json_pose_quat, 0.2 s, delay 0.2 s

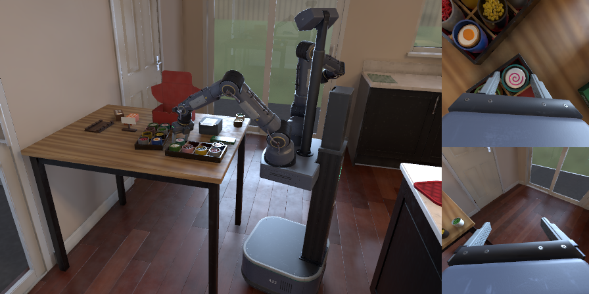R 93 -512 278, 74 -46 -50, -53 -85 0, 110. L 588 265 50, 33 -16 -93, -44 -90 0, 67. Base. Camera -343 1563 758, 42 -80 -43, -88 -47 2
{"right": {"position": [0.093, -0.512, 0.278], "rotation": [0.138, 0.832, -0.238, 0.482], "gripper": 0.110}, "left": {"position": [0.588, 0.265, 0.050], "rotation": [0.041, 0.957, -0.223, 0.181], "gripper": 0.067}, "base": [0.000, 0.000, 0.000]}

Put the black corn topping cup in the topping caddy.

{"right": {"rotation": [0.138, 0.831, -0.238, 0.483]}, "left": {"position": [0.580, 0.241, 0.083], "rotation": [0.044, 0.953, -0.239, 0.180], "gripper": 0.076}}
